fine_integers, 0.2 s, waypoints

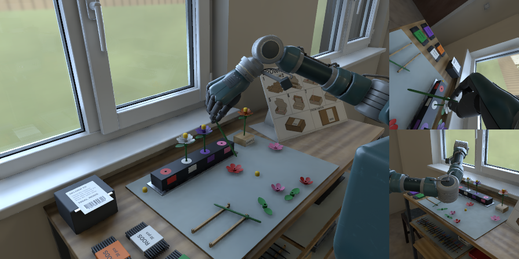R 575 6 1026, 43 10 -90, -21 98 1, 0, tips 15 41 124, 16 57 125, 7 44 65, -10 42 57, -22 41 52. Base. Camera -43 375 1329, 82 -40 -42, -45 -89 -3
57498,624,102586,-2832,26737,754,0,1531,4056,12396,1605,5652,12503,665,4434,6493,-991,4151,5747,-2177,4128,5206,0,0,0

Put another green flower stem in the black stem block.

63760,-4742,103586,-1417,23838,1416,0,1528,4750,12215,1672,4994,12280,659,4422,6491,-1041,4105,5807,-2143,4130,5192,-67,-71,-3
